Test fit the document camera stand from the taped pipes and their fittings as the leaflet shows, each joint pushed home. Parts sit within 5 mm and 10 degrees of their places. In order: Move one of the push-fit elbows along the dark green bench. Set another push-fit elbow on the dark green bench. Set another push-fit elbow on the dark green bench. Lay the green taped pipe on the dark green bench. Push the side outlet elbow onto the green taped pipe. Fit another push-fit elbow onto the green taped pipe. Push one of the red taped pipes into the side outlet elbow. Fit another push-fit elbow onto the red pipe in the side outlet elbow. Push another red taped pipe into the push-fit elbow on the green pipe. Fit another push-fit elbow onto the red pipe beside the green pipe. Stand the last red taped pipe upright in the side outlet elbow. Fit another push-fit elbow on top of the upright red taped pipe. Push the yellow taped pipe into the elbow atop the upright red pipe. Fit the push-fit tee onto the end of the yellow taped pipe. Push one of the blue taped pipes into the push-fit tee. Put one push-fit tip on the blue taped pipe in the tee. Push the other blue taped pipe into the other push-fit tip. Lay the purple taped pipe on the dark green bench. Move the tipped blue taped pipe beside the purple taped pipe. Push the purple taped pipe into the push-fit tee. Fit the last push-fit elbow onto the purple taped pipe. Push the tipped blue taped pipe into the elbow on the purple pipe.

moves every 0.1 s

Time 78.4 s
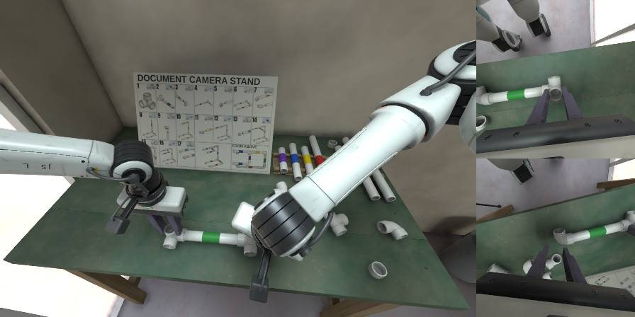C544 R514615304499594535412483545036e574521311 L454621309499600502400499509032e397517277 E490544

R513500519501516509500
R512499519501516508500
R511499519501516508500e524502492
R512500518501516508500
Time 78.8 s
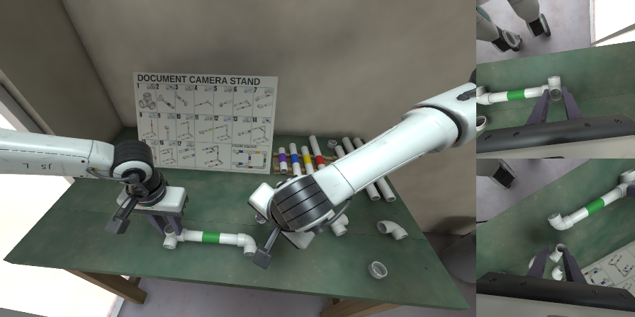C544 R519615313496593537429471565036e587523307 L454621309499600502400499509032e397517277 E490544

R513499518501516508500
R512499519501516508500
R512499519501516508500
R512499519501516509500
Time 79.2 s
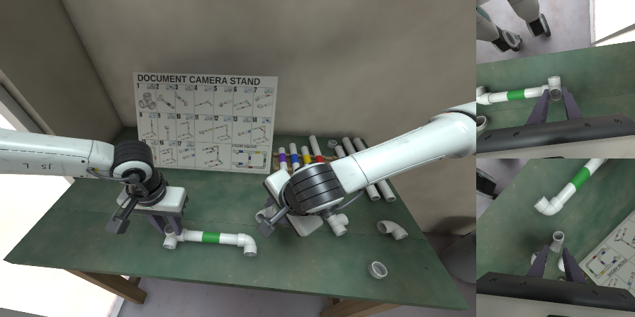C544 R525614321494592539452463579036e598525303 L454621309499600502400499509032e397517277 E490544

R511499520501516509500
R511500521501516508500
R511500520501516508500
R511499520502516508500
